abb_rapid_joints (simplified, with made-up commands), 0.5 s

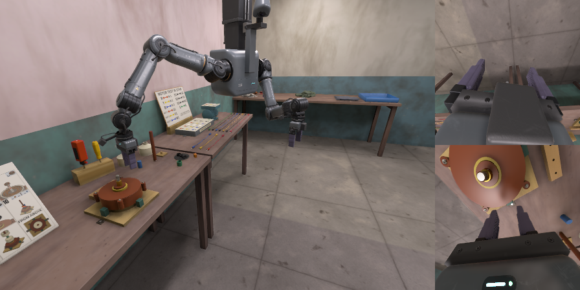R joints 21 116 -95 80 -19 33 -16, 35 -797 959, 0 0 -100, -100 -4 0, 40. L joints 24 -10 -40 90 19 -115 27, 461 -44 949, 0 0 -100, 7 -100 0, 94. Torso joints 486. Base. Camera 890 -1097 1374, -65 66 -38, 72 70 -3
T_ROB_R: MoveAbsJ [20.6,115.7,-95.4,80.0,-19.1,33.3,-15.5], v10, fine, tool0;
T_ROB_R: g_MoveTo 40.0;
T_ROB_L: MoveAbsJ [24.0,-10.0,-39.7,89.5,18.6,-115.2,27.2], v10, fine, tool0;
T_ROB_L: g_MoveTo 94.0;
Set_torso [486.2];
Set_base [0.0,0.0,0.0];

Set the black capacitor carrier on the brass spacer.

T_ROB_R: MoveAbsJ [18.1,121.7,-103.5,100.3,-6.9,19.7,-33.3], v300, fine, tool0;
